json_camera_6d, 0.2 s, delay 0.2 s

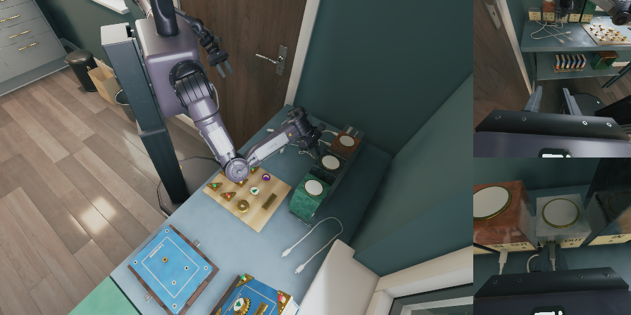R 354 -3 987, 53 78 32, -63 62 -47, 12. L -51 -457 1246, 53 84 9, -76 52 -39, 40. Base. Camera 835, 0 -60 -80
{"right": {"position": [0.354, -0.003, 0.987], "rotation": [0.565, -0.046, -0.824, -0.631, 0.619, -0.467], "gripper": 0.012}, "left": {"position": [-0.051, -0.457, 1.246], "rotation": [0.375, -0.142, -0.916, -0.760, 0.520, -0.391], "gripper": 0.040}, "base": [0.000, 0.000, 0.000]}

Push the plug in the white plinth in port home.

{"right": {"position": [0.351, -0.006, 0.989], "rotation": [0.552, -0.051, -0.833, -0.642, 0.612, -0.463], "gripper": 0.000}, "left": {"position": [-0.049, -0.456, 1.245], "rotation": [0.375, -0.140, -0.916, -0.760, 0.520, -0.391], "gripper": 0.040}, "base": [0.000, -0.001, -0.002]}
